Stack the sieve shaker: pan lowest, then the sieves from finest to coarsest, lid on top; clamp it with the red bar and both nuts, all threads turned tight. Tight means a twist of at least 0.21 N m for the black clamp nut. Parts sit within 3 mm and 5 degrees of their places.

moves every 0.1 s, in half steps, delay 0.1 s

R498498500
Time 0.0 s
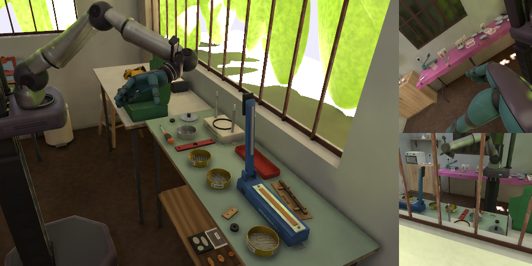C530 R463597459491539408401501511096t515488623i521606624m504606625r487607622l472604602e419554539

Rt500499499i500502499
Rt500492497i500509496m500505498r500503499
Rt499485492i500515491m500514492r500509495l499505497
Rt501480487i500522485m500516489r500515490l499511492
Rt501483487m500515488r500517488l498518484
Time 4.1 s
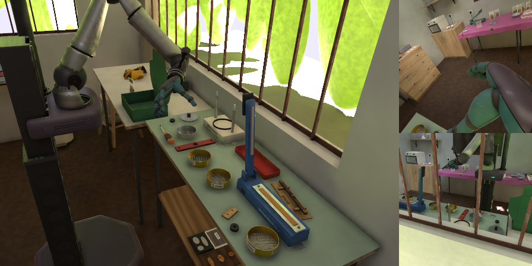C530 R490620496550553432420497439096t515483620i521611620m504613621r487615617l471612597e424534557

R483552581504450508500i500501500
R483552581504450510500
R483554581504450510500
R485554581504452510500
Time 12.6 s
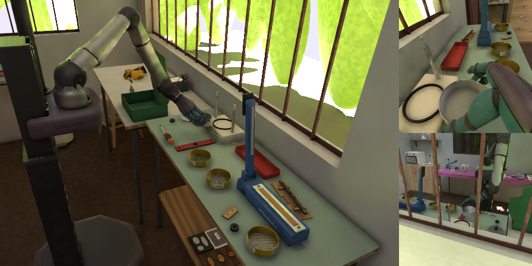C530 R513677594567572518535490407096t519491624i522613621m504600623r487596622l471612597e431566591

hold
hold
hold
R518500505
R540502513
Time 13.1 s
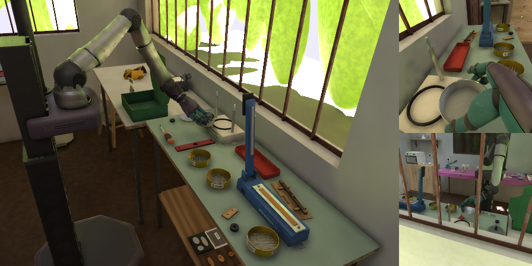C530 R515676595567572517535490407096t519491624i522613621m504600623r487596622l471612597e432567591

R565502522
R577502527
R583502529e540544493
R583504531e540550493
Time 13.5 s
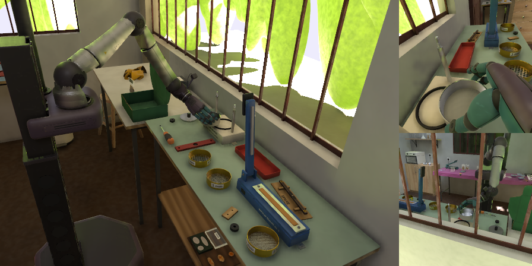C530 R524677598567572517535490407096t519491624i522613621m504600623r487596622l471612597e437570590

R577506527500500500500e538550493
R565508522e534548493
R542512513
R522518505
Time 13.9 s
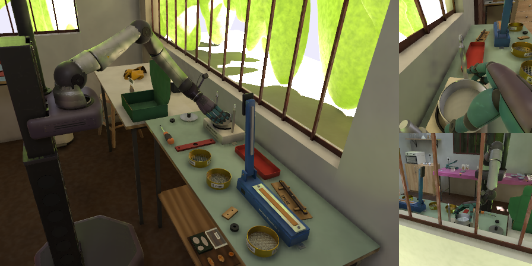C530 R537678603567572517534490407096t519491624i522613621m504600623r487596622l471612597e443578589

R506518502
R500516500
R498516498
R498516496
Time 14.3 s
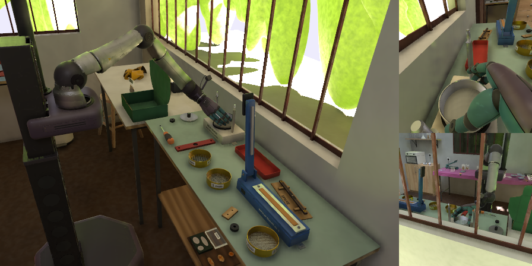C530 R540681604567572517534490407096t519491624i522613621m504600623r487596622l471612597e445583589

R500512496
hold
hold
R498498498
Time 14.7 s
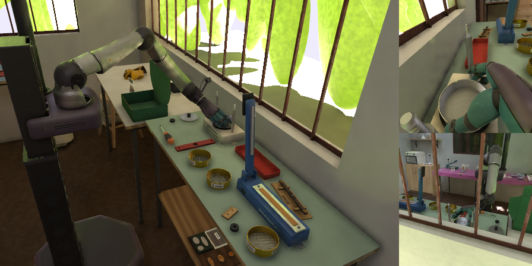C530 R540684604567572517534490407096t519491624i522613621m504600623r487596622l471612597e446585589

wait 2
Rt499505501i500499500m500497500r500497500
Rt499500500i501500500m500499500r500500501
Rt500498500i500503499m500502500r500502500l500502498
Rt500496499i500505497m500504500r500504500l500504496
Rt499493497i499505496m500512499r501510498l500506494
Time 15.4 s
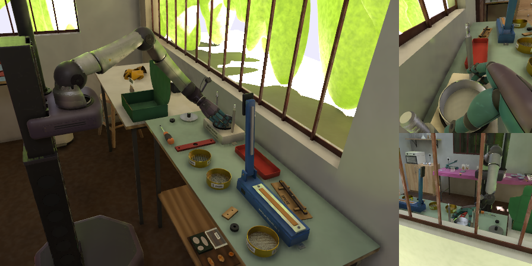C530 R540684604567572517534490407096t519488623i522614620m503602623r487598622l471613596e445585589

Rt498495498i499500500m500509500r501511498l500503498
Rt497498499i499495503m501505500l500498502
Rt498501500i500492504m501499501r500504499l501494506
Rl500493506
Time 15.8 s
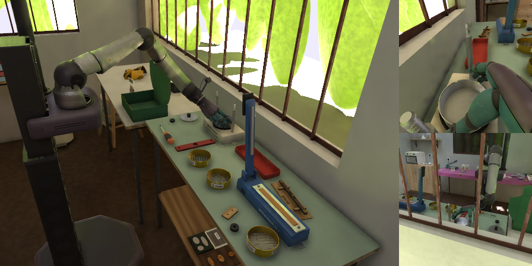C530 R540684604567572517534490407096t516483621i521614621m504611623r488609620l471615594e445584589

Rt499501500i500497501l500493505
hold
hold
R488488492
R476474487
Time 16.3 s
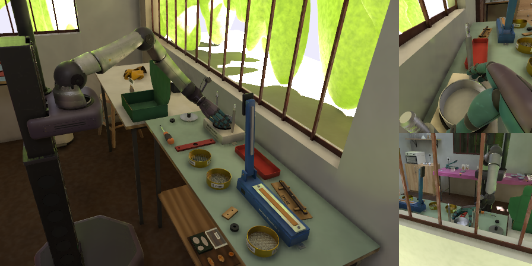C530 R540684604567572517534490407096t515485621i521609622m504610623r487610620l472607600e445585589

R461460473
R454454458
R455456428500500502500
R464462399498500504500
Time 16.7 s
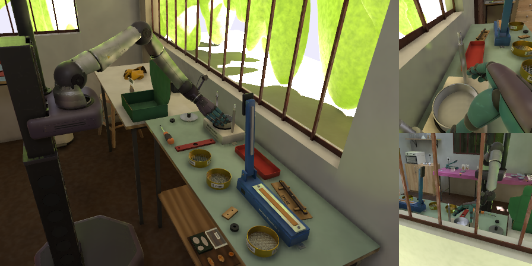C530 R535679601567572517535490407096t515485621i521609622m504610623r487610620l472607600e442577589

R476472377e487442474
R487480364498500504500e495456474
R495486360498500504500
R499490358498500504500
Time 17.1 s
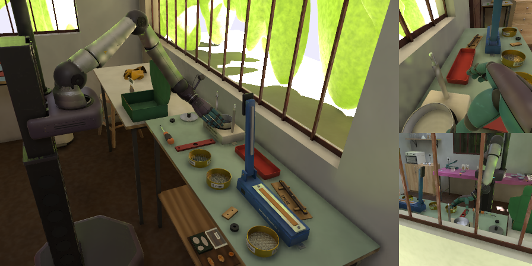C530 R530674583566573517535490407096t515485621i521609622m504610623r487610620l472607600e440567585

R503492356498500504500
R503494356498500504500
R505492356
R505492358498502504500
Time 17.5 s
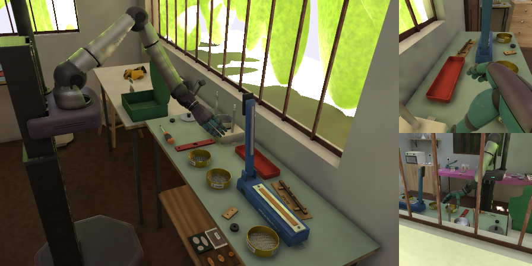C530 R531673560564575516536490407096t515485621i521609622m504610623r487610620l472607600e442563580

R507492356
R507494358
R505494356498500502500
R505494358
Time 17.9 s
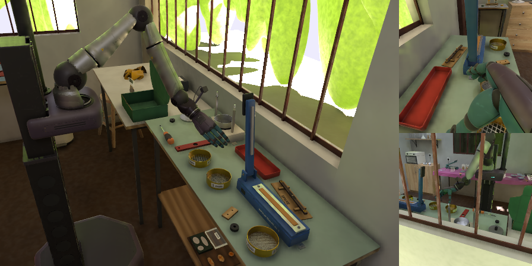C530 R532672537563576515535489407096t515485621i521609622m504610623r487610620l472607600e448561570

R503494358
R503494358
R503494358500500498500
R505496360500500496500
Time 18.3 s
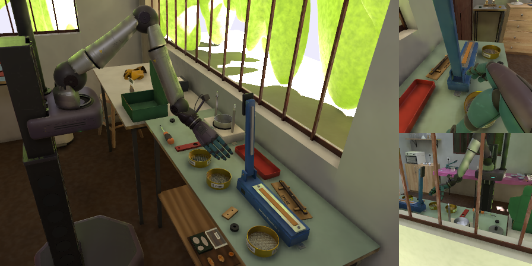C530 R533671513562577515535489407096t515485621i521609622m504610623r487610620l472607600e455558553

R505496358502500494500
R503500360502498494500
R503502358502496492500
R503504358502496490500
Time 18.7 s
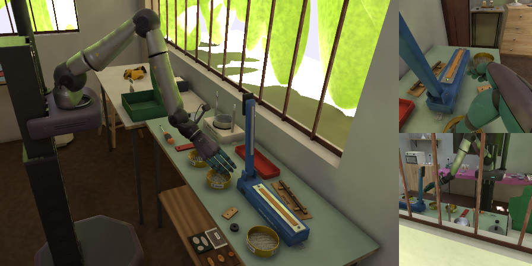C530 R534671490564575515535489407096t515485621i521609622m504610623r487610620l472607600e459559532

R503506358504496490500
R503508358504494488500e491532368
R503508358506494488500e485540368
R503512360506492486500
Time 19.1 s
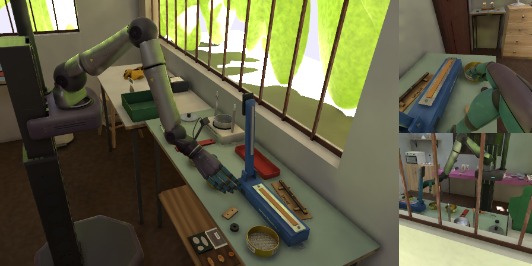C530 R535671470567572518537488408096t515485621i521609622m504610623r487610620l472607600e459562510

R505514360505492484500
R507516360505492484500
R511520362505492484500
R517524365507492484500
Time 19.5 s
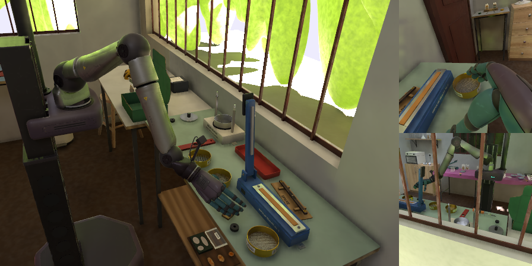C530 R537674444572565524540488409096t515485621i521609622m504610623r487610620l472607600e455571488

R524530375507492484500
R528536391506494486500
R531536427504496488500
R531532461
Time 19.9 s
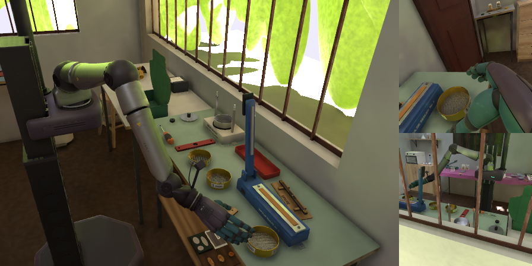C530 R541678423576557530544488411096t515485621i521609622m504610623r487610620l472607600e449587471

R522520487
R512510500500500498500
hold
hold
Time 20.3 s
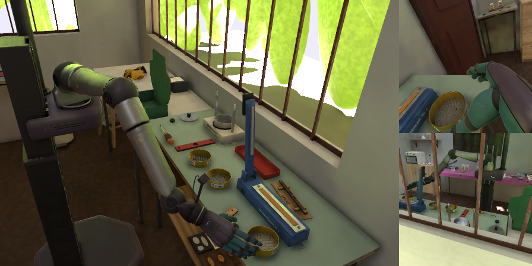C530 R545683417578554531544488411096t515485621i521609622m504610623r487610620l472607600e449597468

hold
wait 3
R498496504
hold
hold
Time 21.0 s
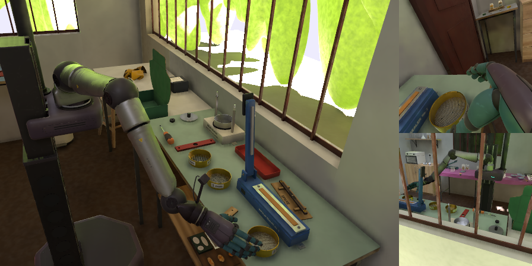C530 R545683418578554531544488411096t515485621i521609622m504610623r487610620l472607600e449597468

hold
hold
R512510508t500495497i500505497m500505497r500505497l500504497
R530524513
R549540522
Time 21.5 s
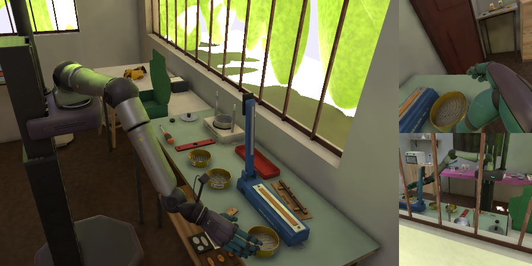C530 R546683418578554531544488411096t515484621i521610622m504610623r487611619l472608599e449597469

R557548524
R557548526
R551546524
R541538521
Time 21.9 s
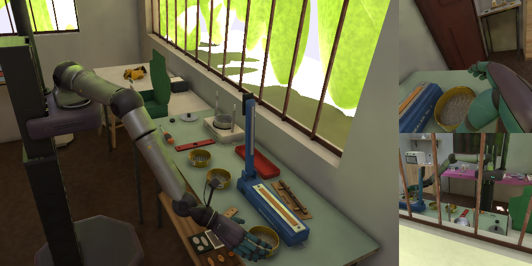C530 R553689421578554531544488411096t515480619i521614619m504614621r487615617l472611597e452608471

R531532517
R518518511
hold
hold
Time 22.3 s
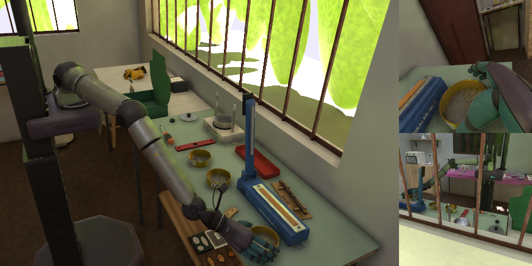C530 R561697424578554531544488411096t515480618i521614619m504615621r487615617l472611597e454618474

hold
hold
Rt500505502i501498501m500494501r500494502
Rt500510504m499494501r499494502
Rt500505502m499494501r499494502
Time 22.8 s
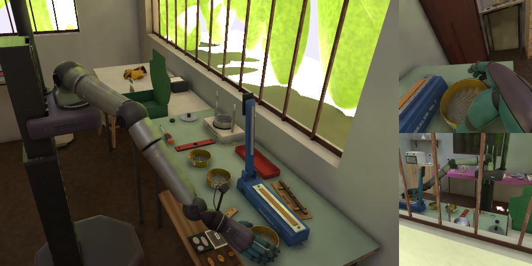C530 R561697425578554531544488411096t515482619i522613620m504611621r487612618l472611597e454619475

Rt501503501i500498501m500494501r499494502
Rt501501501m500494501r500494502
Rt501502501i500498501m500495501r500494501
Rt500504501i500498501m500495501r500494501
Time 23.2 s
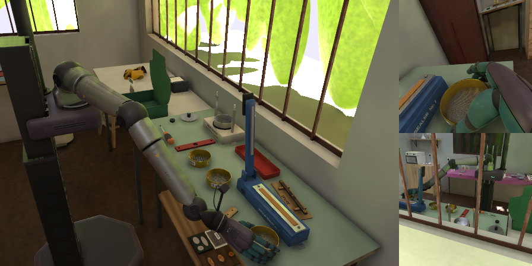C530 R561697425578554531544488411096t516487622i522611621m504604622r486604621l472611597e454619475

Rt500504501i500498501m500496501r500494501
Rt500505502i500498502m500495501r501494501
Rt501508502i500498501m500495500r501494501
Rt501510502m500495500r501494501
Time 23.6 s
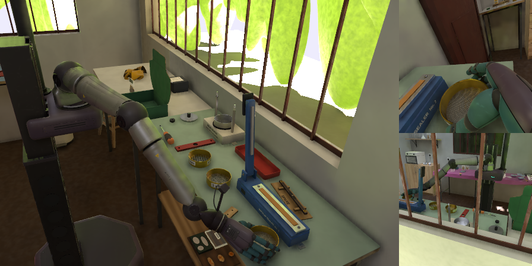C530 R561697425578554531544488411096t517490623i522609623m504601623r487598622l472611597e454619475

Rt501511503i500501500
Ri500499501
Rt499510502i500499500
R498490500t498510502i500503499
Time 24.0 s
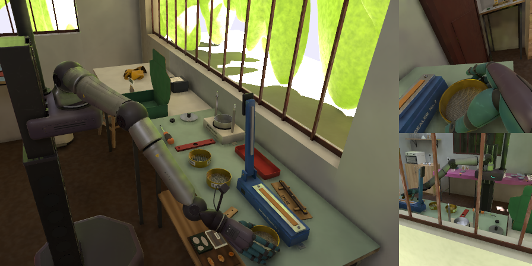C530 R561697425578554531544487411096t519491624i522608623m504601623r487597622l472611597e454619475

R498476500
R498456500
R498438502
R496436502
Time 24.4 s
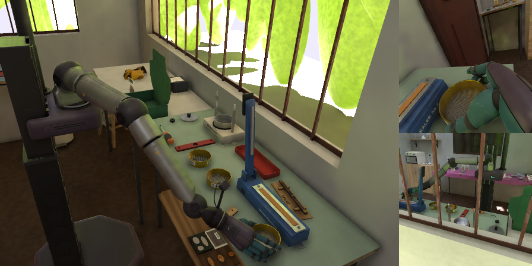C530 R561693425578554531544488411096t518491624i522612622m503601623r487597622l472611597e454616474

R496444502
R496462502
hold
R498490500
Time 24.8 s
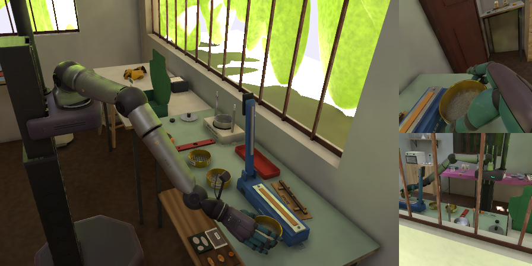C530 R561685425578554531544488411096t518491624i522612622m503601623r487597622l472611597e455606474

hold
hold
hold
R487486522500502500500e508466514
R474472547500506500500
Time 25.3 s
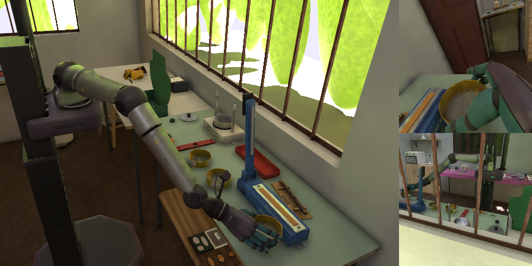C530 R561684425578554531544488411096t518491624i522612622m503601623r487597622l472611597e455606474

R457456578500510498500
R443446596500514498500
R438444610500514500500
R436442616498516500500
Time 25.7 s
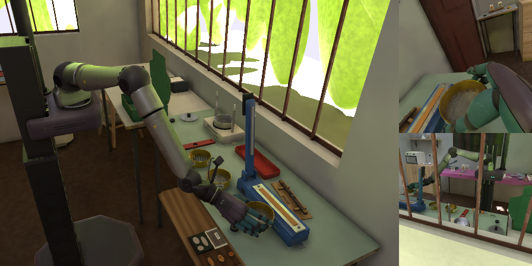C530 R555678437580553527539487409096t518491624i522612622m503601623r487597622l472611597e457591480

R436446620500514500500
R436448622500514500500
R438452624500512500500e501418594
R440456626500510500500e499428596
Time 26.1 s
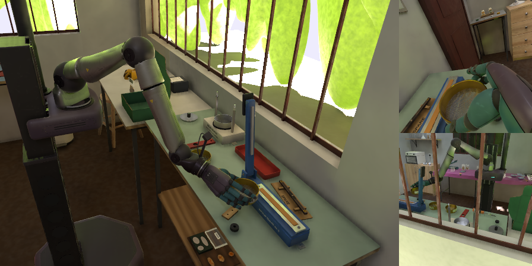C530 R545669456582554519531487406096t518491624i522612622m503601623r487597622l472611597e458572494

R442460628500510498500
R445464630500508498500
R447470632500508498500
R449474634
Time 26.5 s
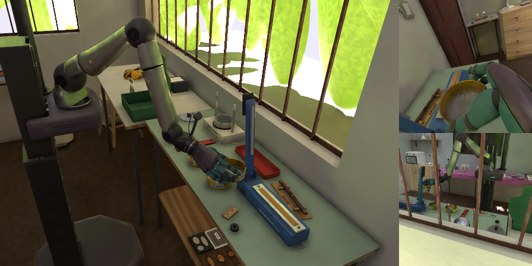C530 R536663476583554514525487404096t518491624i522612622m503601623r487597622l472611597e458561509

R453480636500504500500
R455484636
R457490638
R457494638
